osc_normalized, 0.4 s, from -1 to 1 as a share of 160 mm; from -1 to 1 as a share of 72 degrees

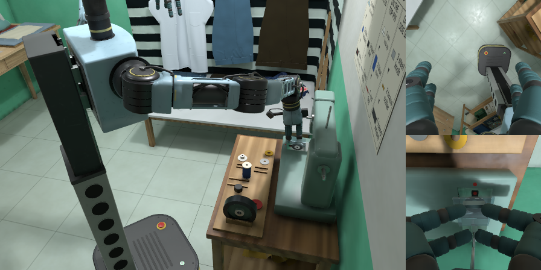R 612 -239 77, 11 -18 -98, 69 72 -6, 17, tips 19 -16 109, 19 17 110, -19 9 106, -19 -9 106. L 381 293 474, 0 0 -100, 0 -100 0, 112, tips 19 66 131, 19 -66 131, -19 -66 131, -19 66 131. Base. Camera -116 -927 819, 36 72 -59, 87 -48 -5

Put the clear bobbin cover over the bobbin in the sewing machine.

[0.005, -0.006, -0.024, 0.000, -0.006, 0.000, 0.96, 0.000, 0.000, 0.000, 0.000, 0.000, 0.000, 0.000, 0.000, 0.000, 0.000, 0.000, 0.000, 0.000, 0.000, 0.000, 0.000, 0.000, 0.000, -1.00, 0.000, 0.000, 0.000, 0.000, 0.000, 0.000, 0.000, 0.000, 0.000, 0.000, 0.000, 0.000, 0.000, 0.000, 0.000]
